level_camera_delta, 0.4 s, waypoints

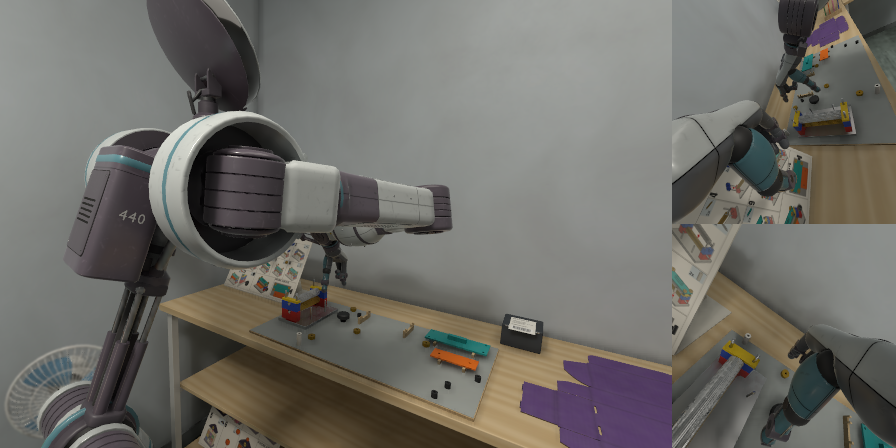R 12 417 1263, 0 100 -9, 53 8 84, 85, tips 22 -13 152, 22 130 153, 9 54 93. L -261 304 1375, 0 100 1, -100 0 4, 40, tips 22 -28 153, 30 -88 155, 6 -88 154. Camera 550, 1 14 99, 100 -4 0

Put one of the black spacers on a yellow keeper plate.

R542492440499500500478t500519502i500487502m500500500 L500500500500500499501t500500500i500500500m500500499
